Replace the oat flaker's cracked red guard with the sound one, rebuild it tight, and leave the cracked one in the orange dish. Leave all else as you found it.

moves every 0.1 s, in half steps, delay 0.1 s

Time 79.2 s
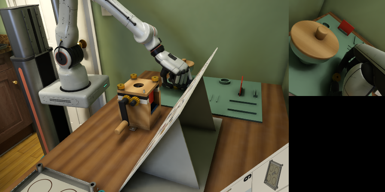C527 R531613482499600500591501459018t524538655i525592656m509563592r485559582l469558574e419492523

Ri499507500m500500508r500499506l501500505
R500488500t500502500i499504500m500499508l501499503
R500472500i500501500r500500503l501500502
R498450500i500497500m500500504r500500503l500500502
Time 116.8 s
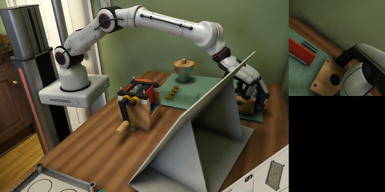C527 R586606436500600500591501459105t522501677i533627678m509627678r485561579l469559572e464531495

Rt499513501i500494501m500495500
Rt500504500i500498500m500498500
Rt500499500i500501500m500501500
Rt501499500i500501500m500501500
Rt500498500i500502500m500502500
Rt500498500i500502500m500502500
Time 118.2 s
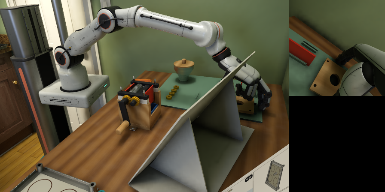C527 R586605436500600500591501459131t522491677i534642678m509645678r486558590l469557580e464531495

R498454502r500499502l500500502
R498460500r500499502l501500502
R498472500
Rl501499501
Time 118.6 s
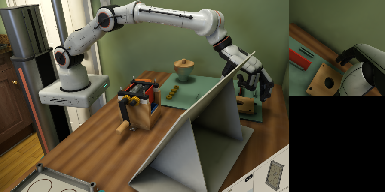C527 R586596436500600500591500459130t522491677i534642678m509642678r486558593l469556583e463530495

Rl501499501
R498498502
hold
hold
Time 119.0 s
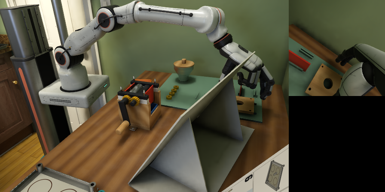C527 R586594436500600500591500459130t522491677i534642678m509642678r486557594l470556584e463530495

Rt500499500i498501500m499489500
Rt500497500i494504500m498460490
Rt500495499i490505499m498431460
Rt500495499i490504499m500436437
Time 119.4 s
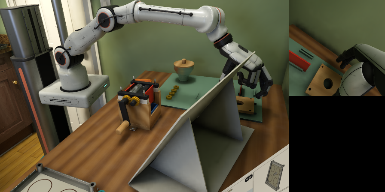C527 R586594436500600500591500459120t521488676i530646678m508614673r486557594l470555584e463530495

Ri494502499m499463441
Rm500485470
R498498500i498503499
Rm501499496
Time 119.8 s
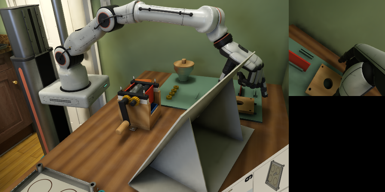C527 R586594436500600500591500459099t522485675i522648677m508562610r486557594l470555584e463530495

R498494500t500508502i499497501
R498474500t500513501i499492501
R496452501t500516501i500488501m500500499
R494436501t500511500i500489501
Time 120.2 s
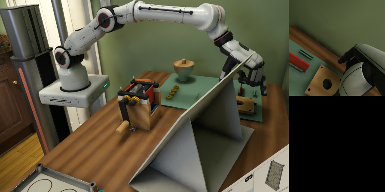C527 R586591436500600500591500459085t522495677i521641678m509562606r486557594l470555584e463531495

R490434499t500511500i500488500
R482436499500502500500t500512500i500488500
R471442498t500512500i500489500
R458446500500502498500t500511500i500489500
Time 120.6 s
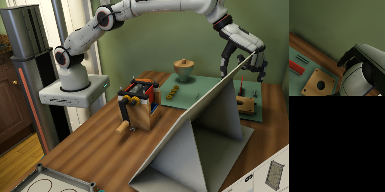C527 R583577436500600500591500458063t522510677i522625678m509562606r486557594l470555584e462529495

R447456497t500509499i500488499
R439468497500502498500t500509494i500489494
R435482497500502498500t500509488i500488485
R433490496498502498500t500508485i501488480
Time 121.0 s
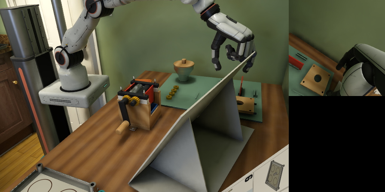C527 R572569435502600499590498456042t522522673i522610674m509562606r486557594l470555584e452516499

R431494496498502498500t500504491i502490485
R433498497500502498500t501505489i502490493
R431498496500502498500t502509493i501491499
R430498494500502498500t502512494i502488500
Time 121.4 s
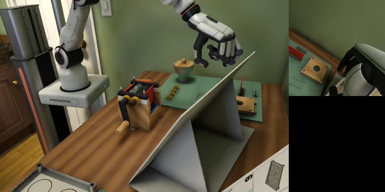C527 R558569434505600498589495455027t523530658i524596657m509562606r486557594l470555584e439504504

R431498496500502498500i501495500
R431498496500502498500t501506499i501494499
R433498496t500504500i500496500
R433498495500502500500t500508500
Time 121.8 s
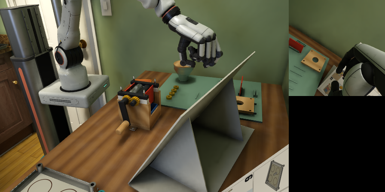C527 R543569433508600497588492454012t524541655i525587657m509562606r486557594l470555584e427497509

R431498496500504498500t500500499i500497499m500500499r500500499
R431498498t500499500i500499500m499500500r500500499
R431498496500502500500t500503500r500501500
R433500496498502498500t500504499i500497499m500500499r500500499l500500499
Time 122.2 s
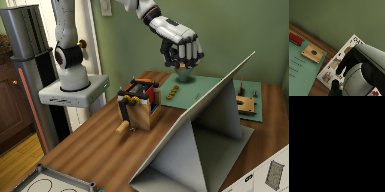C527 R528569433510599496587490452008t524544654i525584657m509562605r486557593l470555584e417493514

R431498496498502498500t500503500i500500499m501500500r500500501l500500501
R431498496500502500500t500502500i500501500
R433498496500502500500t500501501m500500501
R433500495500502498500
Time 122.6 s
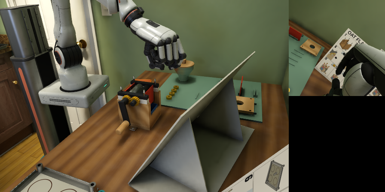C527 R514569431512599495586487451004t524548654i526585656m509561605r486557594l470555585e408490520

R431500496500502498500r500500499
R431500496500502500500
R433500496500502500500
R433500496500502498500
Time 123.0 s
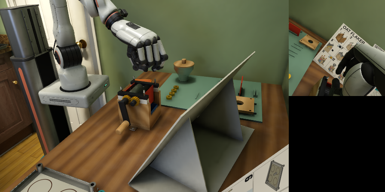C527 R499569431514599494585484450003t525548655i526585657m509561605r486557594l470555585e400489527

R433502496500502498500
R439508497500502500500
R447518495500502500500
R465528497
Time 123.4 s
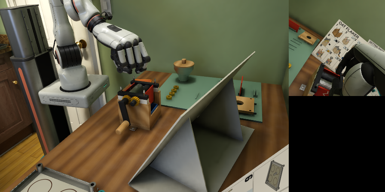C527 R486570430517598493584482449003t525549655i526585657m509561605r486557594l470555585e396489534

R486532500
R496520501
hold
hold
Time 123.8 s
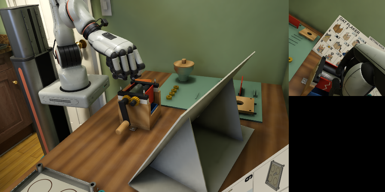C527 R482575429517598493584482449003t525549655i526585657m509561605r486557594l470555585e396489534

hold
R500510500
R500522500
R500526500
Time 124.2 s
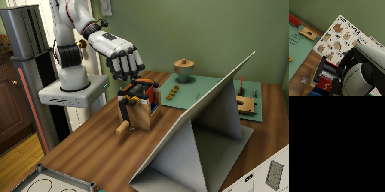C527 R482577429516598493584482449003t525549655i526585657m509561605r486557594l470555585e396489534

R500522500500502500500
R500518502
R500514502
R498512500
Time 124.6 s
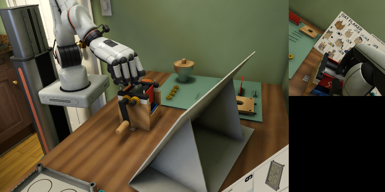C527 R482581429516598493584483448003t525549655i526585657m509561605r486557594l470555585e397489532

R498512500
R498508500
hold
hold
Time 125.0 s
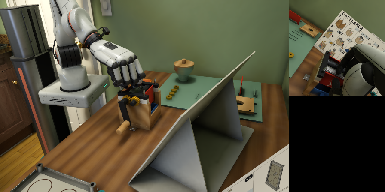C527 R482583429516598493584482448003t525549655i526585656m509561605r486557594l470555585e397489532

Rt500505500i500496501
hold
Ri500495501
Rt500504500i501495500
Ri501495500
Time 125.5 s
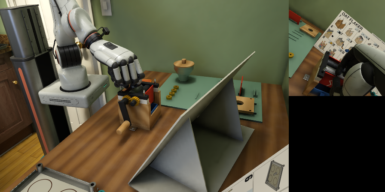C527 R482583429517598493583482448000t525553655i526581657m509561605r486557594l470555585e397489532

Rt500504500i501495500
Rt500504500i500496500
Rt500500499i499500500
Rt500502498i500498498m500500498r500500498l501500498
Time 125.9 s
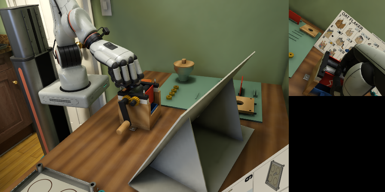C527 R482583429517598493583482448000t525556655i527576657m509561605r486557594l470555585e397489532

Ri501497497m500500496r500500496l501500496
R500498500t501504498i501497498m500499495r500500496
R500492502m500500495r500500496l501501496
R500486502i500496498m500500495r500500496l501501496
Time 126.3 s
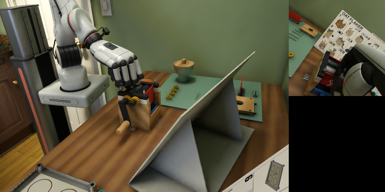C527 R482583429516598493584482448000t524556654i527576656m509561602r486557590l470556582e397489532

R500484500t500505498i500495498m500500495r500500496
R500484500m500500496r500501496l500501497
R500482500t501505498m500500496r500501496l500501497
R500482500m500500496r500501496l500501497
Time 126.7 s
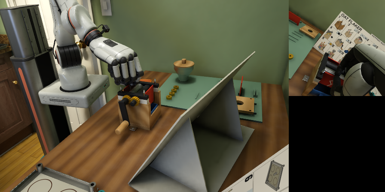C527 R482581429516598493583482448000t524556655i526576656m509561596r486557586l470557577e397489532

R500484500
R500484500m500501497r499501497l500501497
R498482500
R498476502
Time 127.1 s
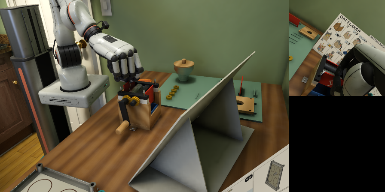C527 R482577429516598493584482448000t524556655i526576657m509561591r486558582l470558574e396489533

R500466500m500502498r500502499l500501499
R500458500
R500456500
R500456500r499502499
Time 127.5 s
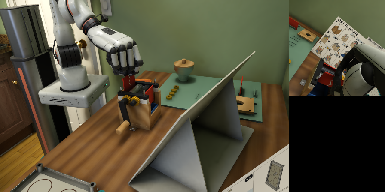C527 R482570429516598493583482448000t524556655i526576657m509564589r486559580l469559572e395489535

R500458500
R498460500
R498464502
R500474500
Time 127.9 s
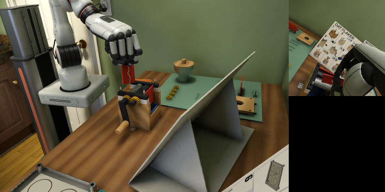C527 R482562429516598493583482448000t524556655i526576657m509564589r485561579l469560572e394489537

R500488500
hold
hold
R500500502
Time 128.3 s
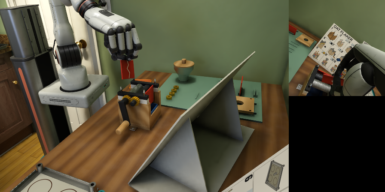C527 R482558429516598493583483448000t524556655i526576657m509564589r485561579l469560572e394489537

hold
hold
R500500500
hold
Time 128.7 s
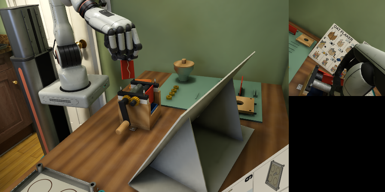C527 R482558429516598493583483448000t524556655i526576657m509564589r485561579l469560572e394489537

R500500502
hold
hold
R506498513501498506500
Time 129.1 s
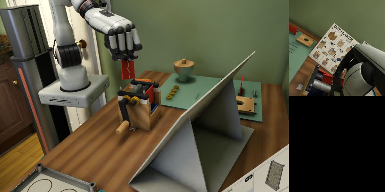C527 R482558429516598493583483448000t524556655i526576657m509564589r485561579l469560572e394489537

R516498530504496512500
R527498549507494517500
R533498562507492521500
R537498574508492525500
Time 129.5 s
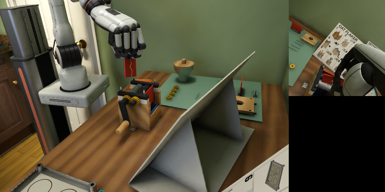C527 R485558436509600496586491450000t524556655i526576657m509564589r485561579l469560572e394489537

R536500580508492527500
R532502582508492525500
R524504583509492523500
R514508585509492519500
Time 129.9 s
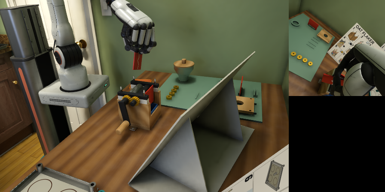C527 R492558452489599501588510454000t524556655i526576657m509564589r485561579l469560572e394489535

R506510586507494517500
R494510588506494515500
R486512587506496511500
R478516584505496507500
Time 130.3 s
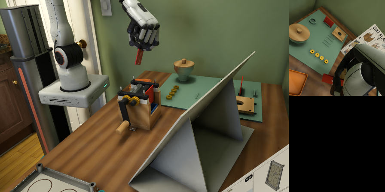C527 R492560471476597504588524459000t524556655i526576657m509564589r485561579l469560572e391489535

R473518583505496507500
R475524576505498507500
R476536570505498505500
R481552553505498503500
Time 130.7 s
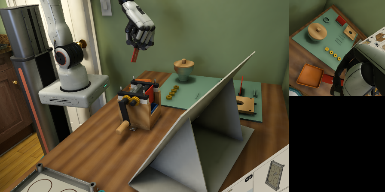C527 R487565489470595505587529461000t524556655i526576657m509564589r485561579l469560572e382490538

R487566534503500504500
R494572517
R497566507
R498552502
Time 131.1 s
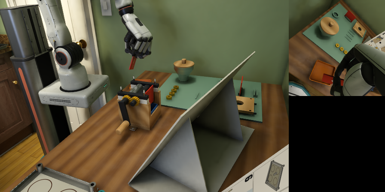C527 R484578498468594506587532462000t524556655i526576657m509564589r485561579l469560572e379491538

R500536500
R500518498
hold
hold
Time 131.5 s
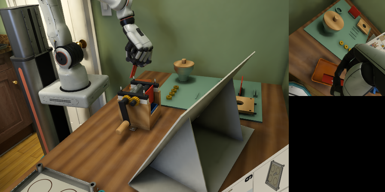C527 R484587498467594506587532462000t524556655i526576657m509564589r485561579l469560572e381490538

hold
hold
hold
R498498498
hold
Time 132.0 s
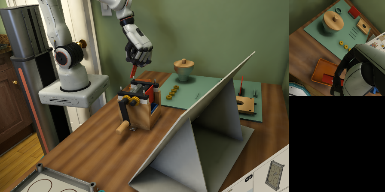C527 R484587498468595506587532462000t524556655i526576657m509564589r485561579l469560572e381491538

hold
hold
R500506498508498499500
R499512496516498496500
R499518494521500493500
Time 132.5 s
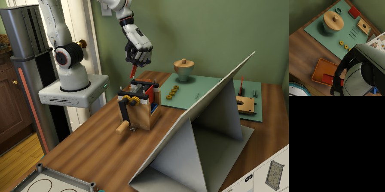C527 R484587498468594508587532463000t524556655i526576657m509564589r485561579l469560572e381490538

R499520494525498492500
R501520494525498492500
R501518494521500493500
R499522496514500496500
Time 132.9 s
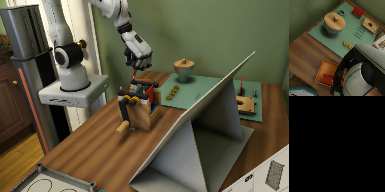C527 R484591498473593524589534471000t524556655i526576657m509564589r485561579l469560572e387490538

R497526496510500497500
R498524498
R500522500
R504518499
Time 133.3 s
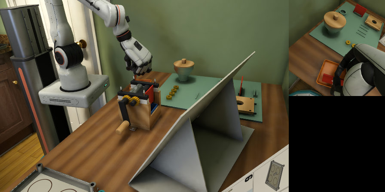C527 R485596498475591532590534474000t524556655i526576657m509564589r485561579l469560572e391489536

R508514499
R514512498500500500500
R518512497500500502500
R518512495
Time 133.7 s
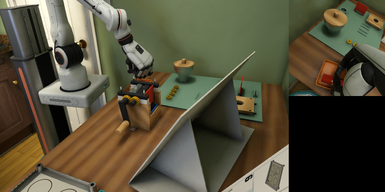C527 R486600497475591532590534474000t524556655i526576657m509564589r485561579l469560572e393489534

R516512498i501494497
R516512498
R514514498500500500500
R514516496
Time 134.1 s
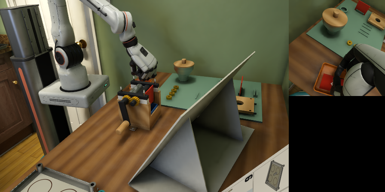C527 R490603497474591532590535474000t524556654i526576657m509564589r485561579l469560572e398489531

R512516496
R510518499500502500500
R508516499
R504510499500500500500
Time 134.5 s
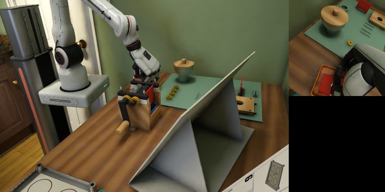C527 R493606496473591532589536474000t525557654i526576658m509564589r485561579l469560572e402489528

Rt500503500i502493495
R500498500
hold
Rt500502500i501494496
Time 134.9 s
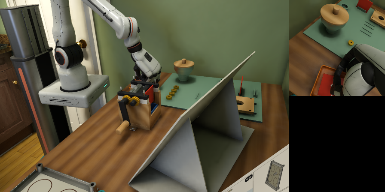C527 R494608496473591532589536474000t525557654i527577658m509564589r485561579l469560572e404489527

Rt500501500i500498499
Rt500499500i500501500
Rt500498500i500502500
Rt500497500i500502500
Rt500495500i499506499m500499503r500499502l500499502
